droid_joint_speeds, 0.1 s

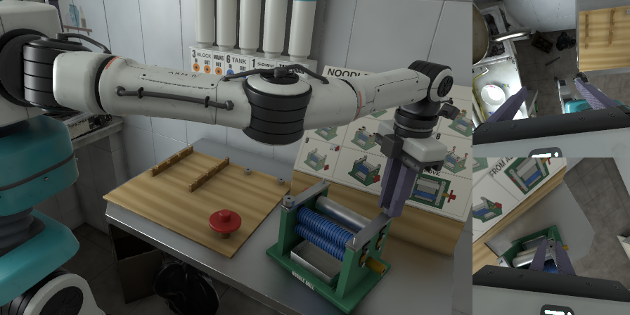R joints 76 75 -71 46 -96 91 17, 396 -706 172, 0 -1 -100, -73 -68 0, 22. L joints 132 55 -95 116 -54 105 -115, 331 230 406, 0 0 -100, 0 -100 0, 128. Torso joints 401. Base. Camera -250 -695 578, 77 42 -47, 49 -87 2

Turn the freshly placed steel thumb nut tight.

[0.00, -0.12, 0.08, -0.18, -0.07, 0.09, 2.17, 0.90, 0.00, -0.01, 0.00, -0.01, 0.00, 0.00, 0.00, 0.00, 0.000, 0.000, 0.000, 0.00]
